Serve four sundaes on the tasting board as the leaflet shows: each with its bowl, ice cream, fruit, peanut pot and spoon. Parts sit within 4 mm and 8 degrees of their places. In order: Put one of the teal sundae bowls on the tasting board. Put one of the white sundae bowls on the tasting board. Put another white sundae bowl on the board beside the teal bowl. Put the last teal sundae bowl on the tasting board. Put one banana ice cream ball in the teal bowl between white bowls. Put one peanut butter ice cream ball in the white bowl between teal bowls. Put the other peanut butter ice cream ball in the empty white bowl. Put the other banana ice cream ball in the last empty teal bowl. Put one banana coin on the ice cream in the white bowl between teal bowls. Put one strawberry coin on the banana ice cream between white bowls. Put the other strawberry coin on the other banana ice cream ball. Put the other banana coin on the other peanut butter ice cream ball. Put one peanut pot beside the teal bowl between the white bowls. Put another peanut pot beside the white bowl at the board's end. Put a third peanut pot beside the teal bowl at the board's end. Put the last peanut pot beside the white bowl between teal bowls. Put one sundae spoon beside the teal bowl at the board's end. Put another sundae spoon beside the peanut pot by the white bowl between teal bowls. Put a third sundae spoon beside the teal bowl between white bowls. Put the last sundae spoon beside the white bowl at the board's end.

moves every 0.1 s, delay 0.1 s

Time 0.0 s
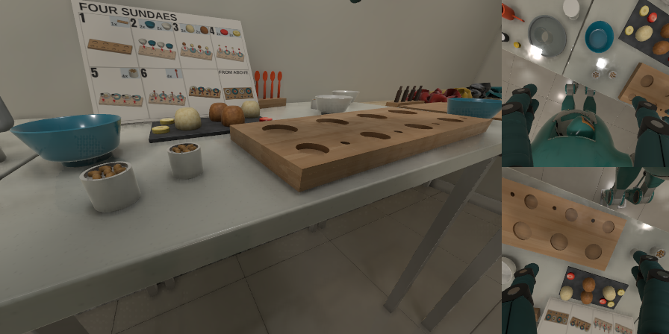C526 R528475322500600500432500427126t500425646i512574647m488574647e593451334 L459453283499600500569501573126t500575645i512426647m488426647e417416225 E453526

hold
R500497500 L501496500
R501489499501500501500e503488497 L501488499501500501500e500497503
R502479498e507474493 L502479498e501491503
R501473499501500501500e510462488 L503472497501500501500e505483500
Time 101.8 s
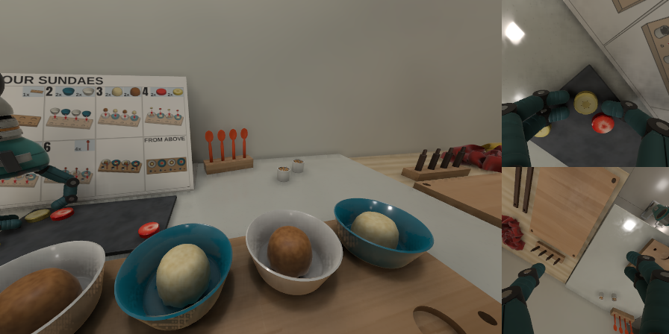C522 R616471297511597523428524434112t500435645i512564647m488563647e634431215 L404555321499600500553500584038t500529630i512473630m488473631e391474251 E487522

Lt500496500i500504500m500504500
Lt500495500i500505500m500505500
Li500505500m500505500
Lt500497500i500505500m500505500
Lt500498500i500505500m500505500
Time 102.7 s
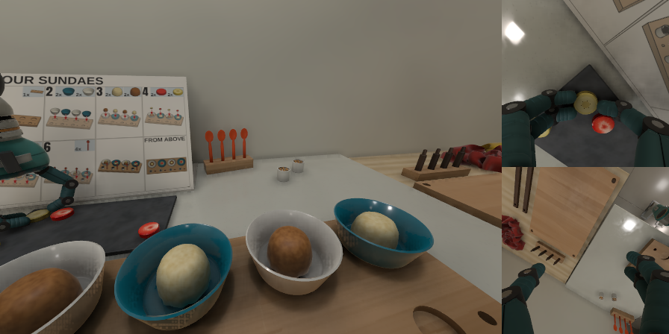C522 R616471297511597523428524434112t500435645i512564647m488563647e634431215 L404555321499600500553500585024t500523630i512481631m488483631e391474251 E487522

Lt500498498i500502499m500502499
Lt500495498i500504499m500502498
L500500500t500496499i500503499
Lt500496499
hold
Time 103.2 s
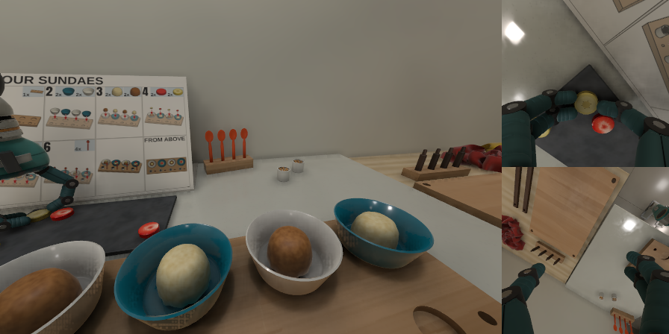C522 R616471297511597523428524434112t500435645i512564647m488563647e634431215 L404555321499600500553500585023t500523630i512482631m488483631e391474251 E487522

L500499500
L500496500
L500493500
L500491500
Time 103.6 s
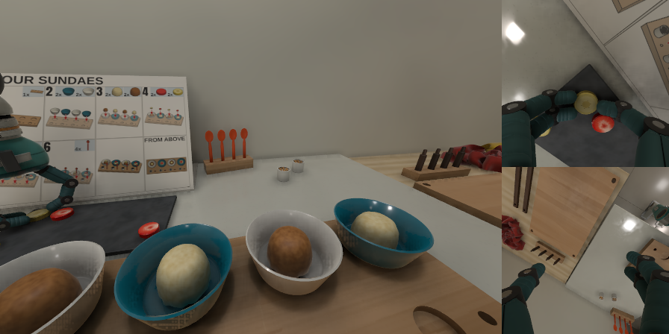C522 R616471297511597523428524434112t500435645i512564647m488563647e634431215 L404554321499600500553500584023t500523630i512482631m488483631e391473251 E487522

L500489500i500503498
L500485500
L500483500
L500489500
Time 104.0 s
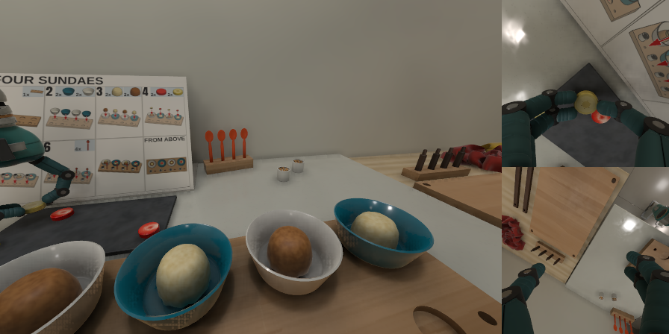C522 R616471297511597523428524434112t500435645i512564647m488563647e634431215 L404548321499600501553500585023t500523630i512481631m488483631e390470250 E487522

hold
hold
hold
L500499500
hold
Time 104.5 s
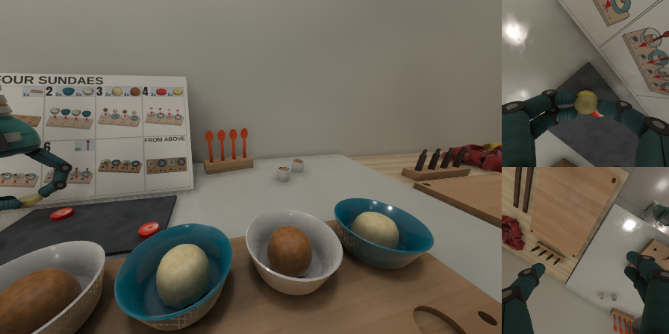C522 R616471297511597523428524434112t500435645i512564647m488563647e634431215 L404547321499600500553500585023t500523630i512481630m488483631e390470250 E487522

hold
hold
L514488496
L530476492
L540474490
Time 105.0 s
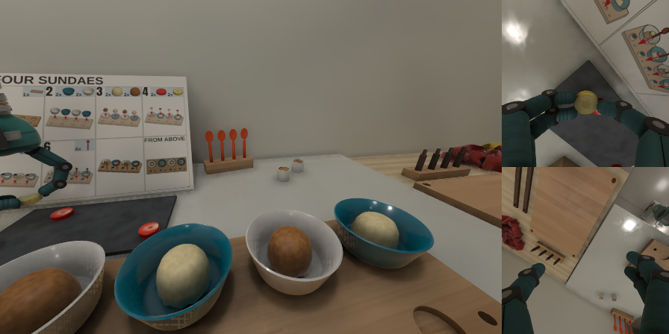C522 R616471297511597523428524434112t500435645i512564647m488563647e634431215 L409543320499600501553500585023t500523630i512481630m488483631e390466249 E487522

L546481488
L548487488
L549491487
L549494487e513492511
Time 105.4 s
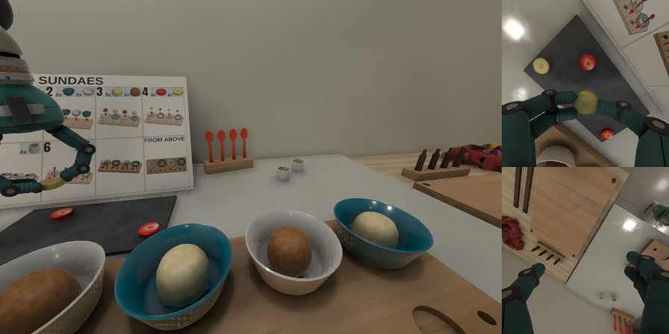C522 R616471297511597523428524434112t500435645i512564647m488563647e634431215 L426535315499600501553500585023t500523630i512481630m488483631e392462250 E487522

L550496487e515493513
L550496487499500499500e517495515
L550498487
L549496488
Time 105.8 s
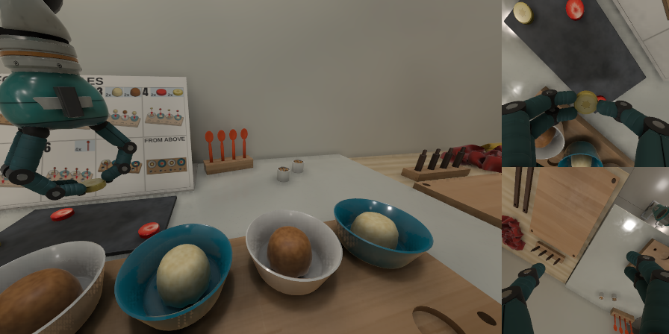C522 R616471297511597523428524434112t500435645i512564647m488563647e634431215 L451533309499600501553500585023t500522630i512481630m488483631e400459258 E487522

L550496487
L550497487
L550497487
L550497487
